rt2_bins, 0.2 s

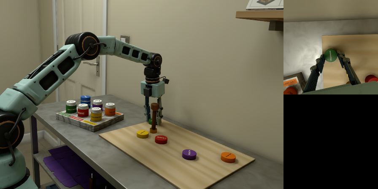R 702 115 37, 14 3 -99, 25 -97 1, 48. Base. Camera -78 -723 450, 62 74 -25, 77 -63 5

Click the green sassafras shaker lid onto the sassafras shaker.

0 126 130 151 128 128 130 192 128 128 128
